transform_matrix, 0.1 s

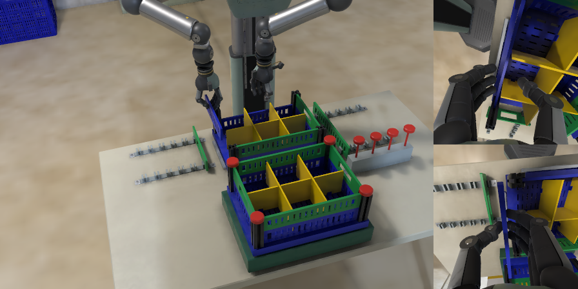R 460 -267 228, 0 5 -100, -15 99 5, 2, tips 0 -12 144, 23 7 146, 0 7 146, -23 7 146. L 359 -38 178, -5 -2 -100, 95 31 -5, 38, tips 0 31 144, 23 -25 146, 0 -25 146, -23 -25 146. Base. Camera 1978 -348 1314, -76 5 -65, 11 99 -6
right matrix: -0.989 -0.151 -0.002 0.460 -0.151 0.987 0.050 -0.267 -0.005 0.049 -0.999 0.228; gripper: 0.002; thumb: 0.000 -0.012 0.144; index: 0.023 0.007 0.146; middle: 0.000 0.007 0.146; ring: -0.023 0.007 0.146
left matrix: -0.313 0.948 -0.050 0.359 0.950 0.312 -0.021 -0.038 -0.005 -0.054 -0.999 0.178; gripper: 0.038; thumb: 0.000 0.031 0.144; index: 0.023 -0.025 0.146; middle: 0.000 -0.025 0.146; ring: -0.023 -0.025 0.146
base: 0.000 0.000 0.000

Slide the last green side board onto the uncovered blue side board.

right matrix: -0.988 -0.152 -0.005 0.462 -0.152 0.986 0.064 -0.239 -0.005 0.064 -0.998 0.229; gripper: 0.000; thumb: 0.000 0.016 0.127; index: 0.023 -0.010 0.138; middle: 0.000 -0.009 0.138; ring: -0.023 -0.008 0.139
left matrix: -0.548 0.835 -0.047 0.364 0.836 0.548 -0.016 0.012 0.012 -0.048 -0.999 0.197; gripper: 0.040; thumb: 0.000 0.031 0.145; index: 0.023 -0.028 0.146; middle: 0.000 -0.027 0.146; ring: -0.023 -0.027 0.146
